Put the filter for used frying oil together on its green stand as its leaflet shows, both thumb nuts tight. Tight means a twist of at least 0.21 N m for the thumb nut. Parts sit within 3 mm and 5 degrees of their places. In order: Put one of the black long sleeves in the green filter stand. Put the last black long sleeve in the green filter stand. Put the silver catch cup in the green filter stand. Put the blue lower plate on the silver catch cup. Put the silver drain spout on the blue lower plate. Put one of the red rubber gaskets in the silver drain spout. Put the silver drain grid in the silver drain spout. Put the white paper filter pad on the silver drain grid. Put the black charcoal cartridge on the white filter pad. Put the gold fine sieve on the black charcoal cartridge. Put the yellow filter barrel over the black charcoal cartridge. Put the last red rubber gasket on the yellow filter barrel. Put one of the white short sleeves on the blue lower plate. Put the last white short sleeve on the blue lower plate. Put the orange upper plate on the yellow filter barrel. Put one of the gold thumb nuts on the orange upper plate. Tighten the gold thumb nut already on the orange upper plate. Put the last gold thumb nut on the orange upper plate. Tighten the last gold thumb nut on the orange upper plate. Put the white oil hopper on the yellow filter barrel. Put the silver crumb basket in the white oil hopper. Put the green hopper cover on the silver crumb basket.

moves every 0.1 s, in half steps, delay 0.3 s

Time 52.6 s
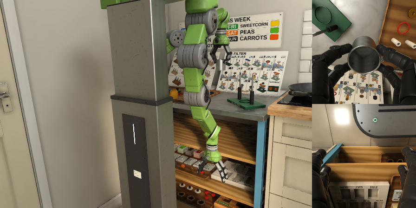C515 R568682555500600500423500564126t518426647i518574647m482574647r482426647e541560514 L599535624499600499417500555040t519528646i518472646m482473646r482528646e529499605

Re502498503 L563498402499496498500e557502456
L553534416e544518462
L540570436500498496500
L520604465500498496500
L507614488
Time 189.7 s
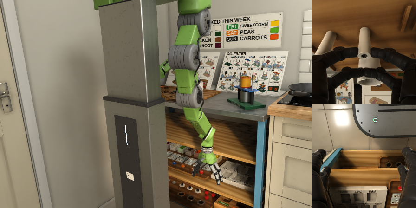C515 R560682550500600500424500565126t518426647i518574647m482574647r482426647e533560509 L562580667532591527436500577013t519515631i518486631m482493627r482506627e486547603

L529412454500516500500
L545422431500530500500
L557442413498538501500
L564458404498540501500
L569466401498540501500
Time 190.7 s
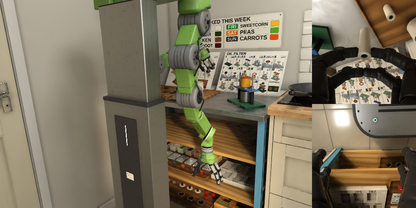C515 R560682550500600500424500565126t518426647i518574647m482574647r482426647e533560509 L582552638540591513470499595013t519515631i518486631m482493627r482506627e497534601

L567468402499540498500e557472484
L565466403499538498500e557472484
L564468402499538498500e560468479
L564466402499538498500e562462478
L566468401499538498500
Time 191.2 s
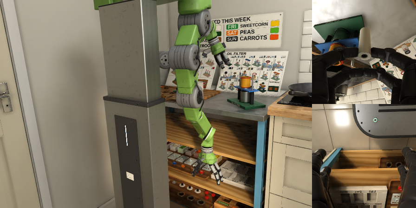C515 R560682550500600500424500565126t518426647i518574647m482574647r482426647e533560509 L602543610541591497507500600013t519515631i518486631m482493627r482506627e510527598

L567466402499538498500
L567466402499538498500
L563470407499538498500
L548494424499530498500
L532516450499522498500
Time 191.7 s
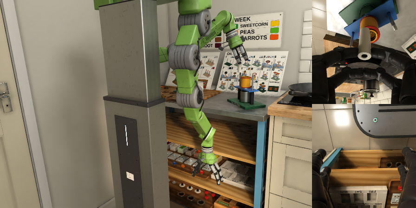C515 R560682550500600500424500565126t518426647i518574647m482574647r482426647e533560509 L618536587538591485537500593013t519515631i518486631m482493627r482506627e526516591

L513518477499512498500i500512493
hold
L497500502
L497500502501500497500
hold
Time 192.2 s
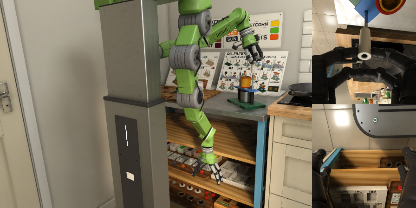C515 R560682550500600500424500565126t518426647i518574647m482574647r482426647e533560509 L629535570532592476558501581013t519515631i518486631m482493627r482506627e537507586

hold
hold
L498504501
L498508501497500499500
L498510501
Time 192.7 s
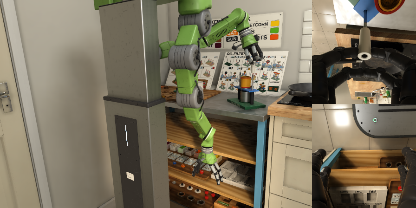C515 R560682550500600500424500565126t518426647i518574647m482574647r482426647e533560509 L629536570533591476558500581013t519515631i518486631m482493627r482506627e537508586

L497508499
L497508499
L497508499
L497508499
L497506499
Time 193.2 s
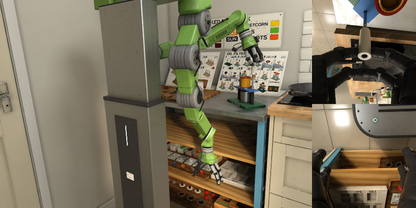C515 R560682550500600500424500565126t518426647i518574647m482574647r482426647e533560509 L630538570533591475558501581013t519515631i518486631m482493627r482506627e537509586

L496504501
hold
L497498499
hold
L496500498
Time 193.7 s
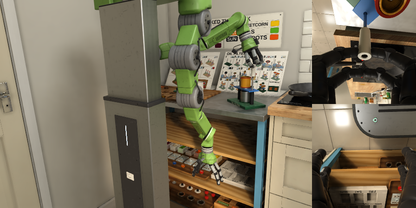C515 R560682550500600500424500565126t518426647i518574647m482574647r482426647e533560509 L629540570533591475558501581013t519515631i518486631m482493627r482506627e537511586

L497520499
L497546499
L496568501
L496574501
L497564499
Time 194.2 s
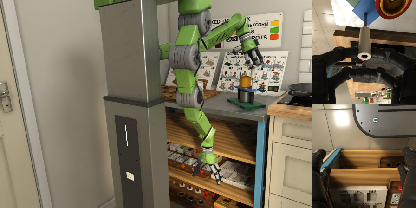C515 R560682550500600500424500565126t518426647i518574647m482574647r482426647e533560509 L630541570533591475558501581013t519515631i518486631m482493627r482506627e536512586

L497546499
L497524499
hold
hold
L497498499
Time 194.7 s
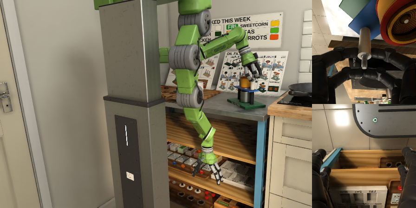C515 R560682550500600500424500565126t518426647i518574647m482574647r482426647e533560509 L629558570533591474559501581013t519515631i518486631m482493627r482506627e534520586

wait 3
Lt500496498i500509496m500503499r500498499
Lt500499500i500503499m500501500r500499500
Lt500501500i500499500m500499500r500501500
Lt500501500
Lt500502500i500498500m500498500r500502500
Lt500502500i500498500m500497500r500503500
Lt500506501i500494500m500491501r500509501
Lt500505500i500493500m500489502r500512502
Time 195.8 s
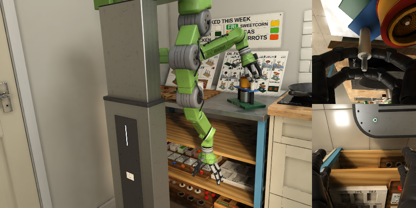C515 R560682550500600500424500565126t518426647i518574647m482574647r482426647e533560509 L629558570533591475558501581016t519517631i518484631m482492628r482507628e534521586

Lt500503499i500496499m500490502r500511502
Li500499500
Lm500496501r500504501
Lm500498501
L497494499
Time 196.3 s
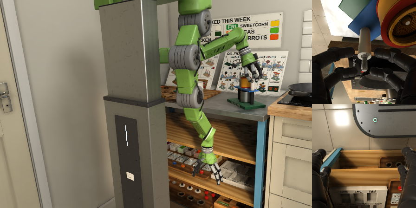C515 R560682550500600500424500565126t518426647i518574647m482574647r482426647e533560509 L629559570533591475558501581028t519522631i518478631m482481629r482519629e534521586

L497478499
L495458503500498500500
L487442516500492500500
L475438534500484500500
L456460563500470500500
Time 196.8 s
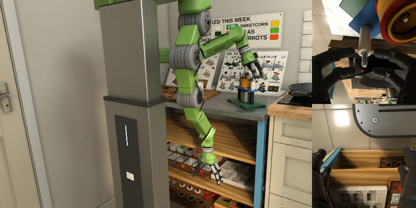C515 R560682550500600500424500565126t518426647i518574647m482574647r482426647e533560509 L629556570533591475558501581028t519522630i518478631m482478630r482522630e534520586

L439484589500458500500
L431502599500452500500
L433508601501450502500
L434520599501450502500
L436526598501450502500
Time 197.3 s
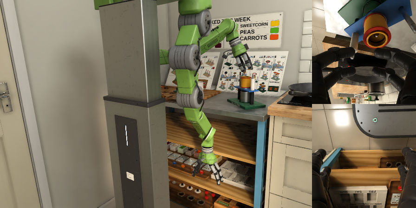C515 R560682550500600500424500565126t518426647i518574647m482574647r482426647e533560509 L620546585539590483537501593028t519522630i518478631m482478630r482522630e527521590

L435534597501450502500
L436538596501450502500
L435542594501452502500
L436542596501452502500
L438542594503452501500
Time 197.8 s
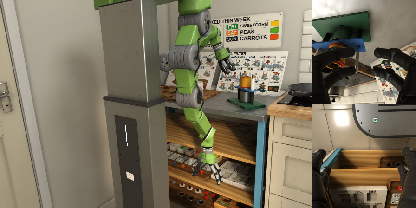C515 R560682550500600500424500565126t518426647i518574647m482574647r482426647e533560509 L604552610542591502494501600028t519522630i518478631m482478630r482522630e511530595

L438540594503450501500
L439540592501450502500e468526510
Re498500497 L440540591501452502500e475526512
L443538587501456502500
L449532578502460499500
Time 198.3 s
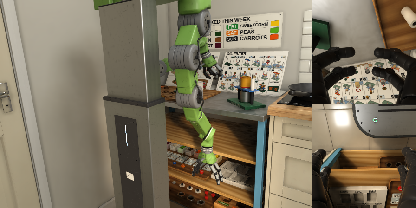C515 R560682550500600500424500565126t518426647i518574647m482574647r482426647e533560509 L588563636537591520452501588028t519522630i518478631m482478630r482522630e500538598

L461526557502470499500
L475516534503480501500
L487506516
hold
L499498498500500500500
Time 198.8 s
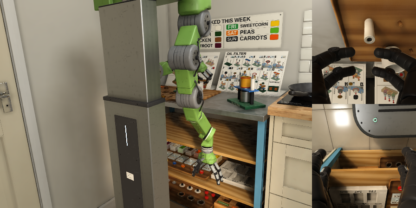C515 R560682550500600500424500565126t518426647i518574647m482574647r482426647e533560509 L576571654529591530427501568028t519522630i518478631m482478630r482522630e494542601

hold
hold
Re507490510 L499518498e492496496
L498536497e487504492
L496544498e488512493
Re499502498 L497536499e493518497
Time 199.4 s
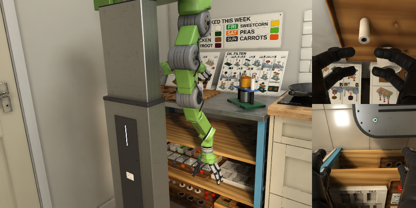C515 R560682550500600500424500565126t518426647i518574647m482574647r482426647e533560509 L575572656527591532424500565028t519522630i518478631m482478630r482522630e494543602

L499518498
L499506498
hold
Lt500497500i500503499m500502500r500498500
Lt500494500i500505499m500505500r500496500
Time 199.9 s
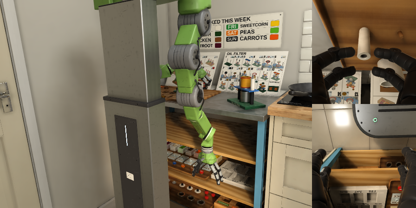C515 R560682550500600500424500565126t518426647i518574647m482574647r482426647e534559510 L574581656527591532424500565028t519522630i518478631m482478630r482522630e492545601

Li500505500r500496500
Li500505500m500505500r500496500
Lt500498500i500505500m500505500r500496500
Lt500503500i500499500m500505500r500496500
Li500499500m500505500r500496500
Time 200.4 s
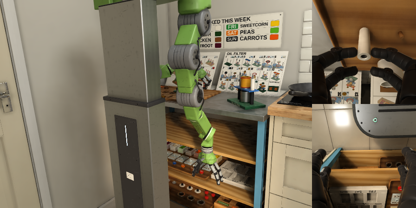C515 R560682550500600500424500565126t518426647i518574647m482574647r482426647e534559510 L574581656527591532424500565019t519517630i518483630m482483630r482518630e492545600

Lm500504500r500496500
Lr500496500
Lt500496499i500505498m500503498r500497499
Lt500496500i500502500m500501500r500499500
Lt500494500i500505500r500499500
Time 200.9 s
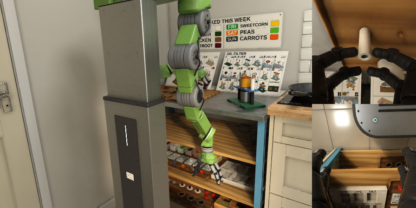C515 R560682550500600500424500565126t518426647i518574647m482574647r482426647e534559510 L574581656527591532424500565021t519520630i518483631m482489630r482513630e492545600

Lt500498500i500503499m500502500r500498500
Lt500496498i500508496m500506497r500494497
Lt500494496i500511493m500509495r500491495
hold
Lt500492497i500512495m500507497r500492497
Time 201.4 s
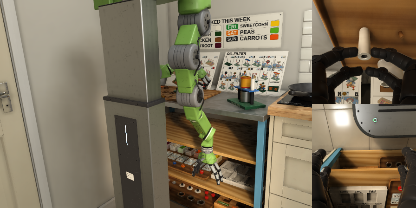C515 R560682550500600500424500565126t518426647i518574647m482574647r482426647e534559510 L574581656528591532424500565016t519517631i518484631m482492630r482510630e492545600

Lr500493497
hold
hold
L497476499
L501452497
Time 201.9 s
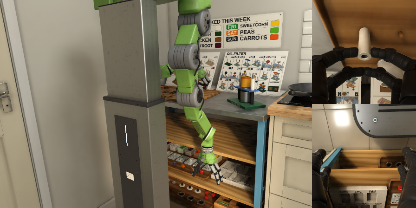C515 R560682550500600500424500565126t518426647i518574647m482574647r482426647e534559510 L574581656528591532424500565015t519516631i518485631m482495629r482507629e492545600

L512428485500498500500
L528418469500496500500
L549418448500494500500
L566428429501494502500
L575434421501492502500
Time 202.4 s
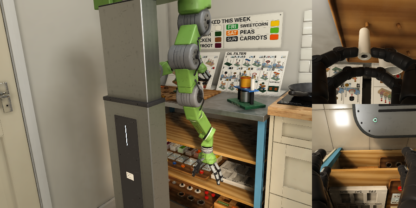C515 R560682550500600500424500565126t518426647i518574647m482574647r482426647e534559510 L576571654527591532423500564015t519516631i518485631m482495629r482507629e494542601

L576436420500492500500
L575436421500492500500
L574436419500492500500
L574436419500492500500
L574436419501492497500
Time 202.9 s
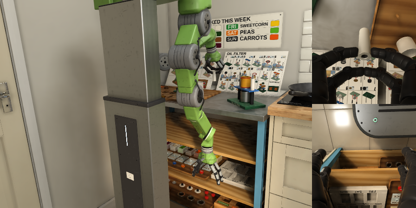C515 R560682550500600500424500565126t518426647i518574647m482574647r482426647e534559510 L594553636524590535419499559015t519516631i518485631m482495629r482507629e509529598

L575436421501492497500
L570440424499494498500
L555468439499496498500
L539498457501496497500
L517510479
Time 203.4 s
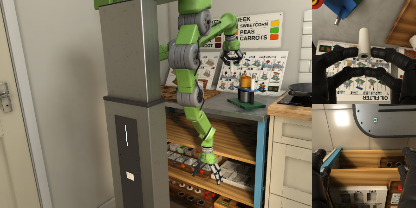C515 R560682550500600500424500565126t518426647i518574647m482574647r482426647e534559510 L614537616521590537415498552015t519516631i518485631m482495629r482507629e527511590

L503504493
hold
hold
hold
hold
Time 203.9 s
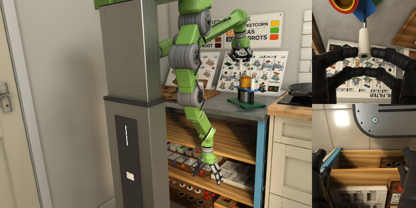C515 R560682550500600500424500565126t518426647i518574647m482574647r482426647e534559510 L621535608521590538413499550015t519516631i518485631m482495629r482507629e535503585

L498502501498500501500
L497506502
L496508501499500503500
L496508501
L497508499
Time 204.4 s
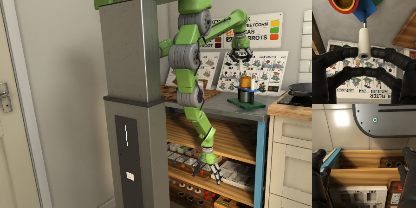C515 R560682550500600500424500565126t518426647i518574647m482574647r482426647e534559510 L622535608521590538414499550015t519516631i518485631m482495629r482507629e535503586

L497508499
L497508499
L497508499
L497506499
L497502499
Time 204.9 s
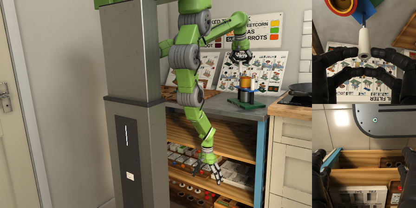C515 R560682550500600500424500565126t518426647i518574647m482574647r482426647e534559510 L621538608519591537414498550015t519516631i518485631m482495629r482507629e535504586

hold
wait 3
L494498499
Re500498500 Le501508502
L496498501
hold
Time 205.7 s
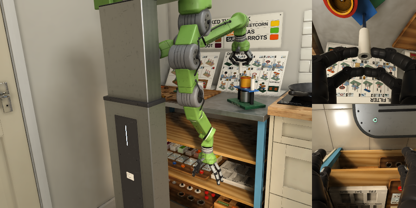C515 R560682550500600500424500565126t518426647i518574647m482574647r482426647e534559510 L622540608520591537414498550015t519516631i518485631m482495629r482507629e535505586

hold
L496526501
L496554501
L497574499
L497570499
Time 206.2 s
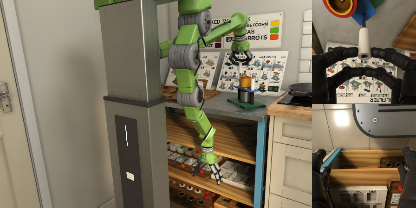C515 R560682550500600500424500565126t518426647i518574647m482574647r482426647e534559510 L621540608520591537414498550015t519516631i518485631m482495629r482507629e535506586

L497560499
L497542499
L497520499
hold
hold
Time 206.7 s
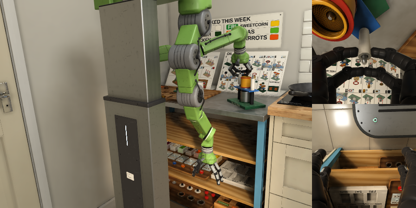C515 R560682550500600500424500565126t518426647i518574647m482574647r482426647e534559510 L621556608519591537414498550015t519516631i518485631m482495629r482507629e533514586

Lt500494497i500509496m500506497r500495497
Lt500498499i500503499m500502499r500498499
Lt500501500i500499500m500499500r500501500
Lt500501500i500499500
Lt500502500i500498500m500498500r500502500
L497500499t500502500i500498500m500497500r500502500
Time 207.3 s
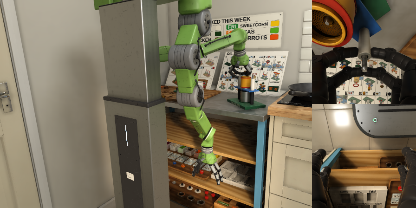C515 R560682550500600500424500565126t518426647i518574647m482574647r482426647e534559510 L621558608520591537414498550015t519516631i518485631m482495629r482507629e533516586

Lt500506500i500495499m500492500r500507500
Lt500507500i500493499m500487501r500512501
Lt500503499i500496499m500488501r500511501
Li500499500r500508501
Lt500498500
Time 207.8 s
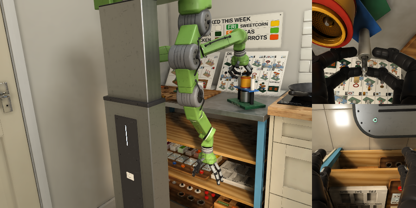C515 R560682550500600500424500565126t518426647i518574647m482574647r482426647e534559510 L621559608520591537414498550025t519521631i518480631m482489629r482512629e533516586

hold
L496492501
L496468501
L497440499
L497428499
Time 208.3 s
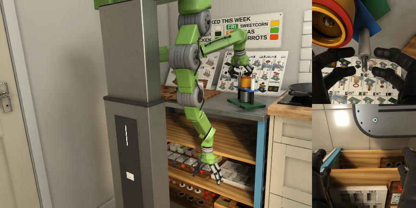C515 R560682550500600500424500565126t518426647i518574647m482574647r482426647e534559510 L621559608520591537414498550028t519522631i518478631m482479630r482522630e533516586

L497434499
L497460499
L497482499
hold
hold
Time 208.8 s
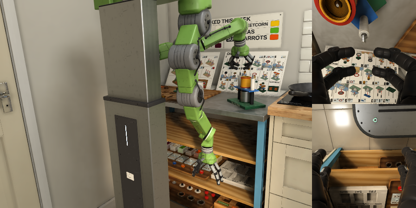C515 R560682550500600500424500565126t518426647i518574647m482574647r482426647e534559510 L621545608520591537414498550028t519522631i518478631m482479630r482522630e534509586

Lm500499501r500500501
Lt500506506i500494506m500494506r500506506
Lt500519514i500478515m500478515r500522515
Lt500538516i500460516m500460516r500540516
Lt500541509i500456509m500456509r500544509
Lt500527502
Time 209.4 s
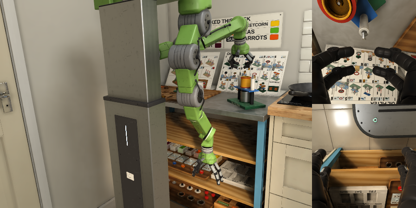C515 R560682550500600500424500565126t518426647i518574647m482574647r482426647e534559510 L621544608520591537414498550035t519526635i518475634m482475634r482525634e534508586

Lt500516498m500485498r500515498
Li500496499m500495499
hold
L495498503t500496500i500502500m500503500r500497500
L478498517498500501500t500487500i500508500m500509500r500491500
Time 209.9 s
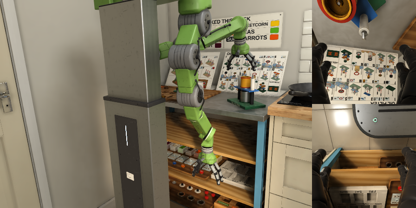C515 R560682550500600500424500565126t518426647i518574647m482574647r482426647e534559510 L621544608520591537414498550126t519571647i518427647m482427647r482573647e535508586

L457498536496502501500t500487500i500512500m500512500r500488500
L435498558492502503500t500490500i500511500m500511500r500489500
L419498576492502506500t500494500i500510500m500511500r500489500
L410500585492502506500i500511500m500511500r500489500
L406502587492502506500t500496500i500511500m500511500r500489500
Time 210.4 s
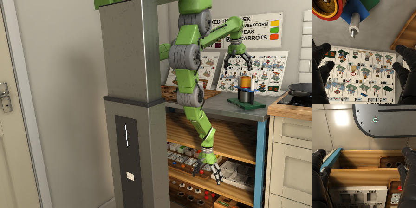C515 R560682550500600500424500565126t518426647i518574647m482574647r482426647e534559510 L616544613520591535414499551108t519561647i518437647m482437647r482563647e531510588

L408504586493502507500t500495500i500511500m500511500r500489500
L408506586493502507500t500493500i500510500m500510500r500490500
L410510585493502507500t500492500i500504500m500505500r500496500
L408514586490504507500t500492500i500504500m500504500r500496500
L408518586490504507500t500502500i500503500m500503500r500497500
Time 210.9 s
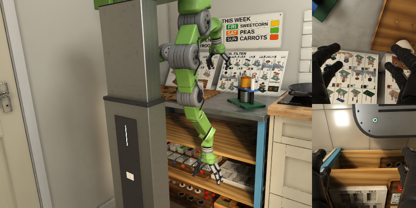C515 R560682550500600500424500565126t518426647i518574647m482574647r482426647e534559510 L593545634517594528415499553085t519553647i518452647m482453647r482547647e516516598

L408520586493502507500t500495500i500516498m500516498r500484498
L411524583493502507500t500498500i500501500m500501500r500499500
L412528581493502507500t500496500m500497500r500503500
L412532581493502507500t500498500
L412534581493502507500i500497500
